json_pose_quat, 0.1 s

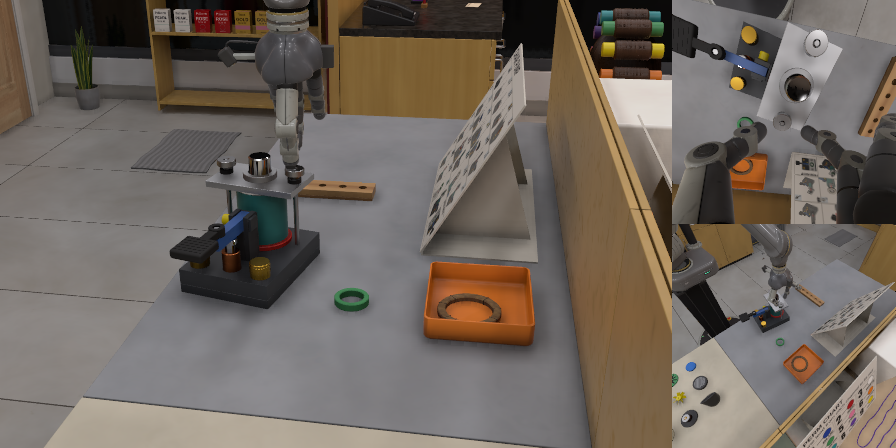R 590 265 210, 0 2 -100, -6 100 2, 46, tips 0 -36 176, 30 123 159, 0 33 178, -30 122 159. Base. Camera 812 -893 625, -12 90 -42, 99 13 -2
{"arm": {"position": [0.590, 0.265, 0.210], "rotation": [0.001, 0.031, -0.999, -0.012], "gripper": 0.046, "thumb": [0.000, -0.036, 0.176], "index": [0.030, 0.123, 0.159], "middle": [0.000, 0.033, 0.178], "ring": [-0.030, 0.122, 0.159]}, "base": [0.000, 0.000, 0.000]}

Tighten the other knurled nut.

{"arm": {"position": [0.590, 0.265, 0.207], "rotation": [0.001, 0.075, -0.997, -0.012], "gripper": 0.045, "index": [0.030, 0.125, 0.156], "ring": [-0.030, 0.125, 0.156]}}
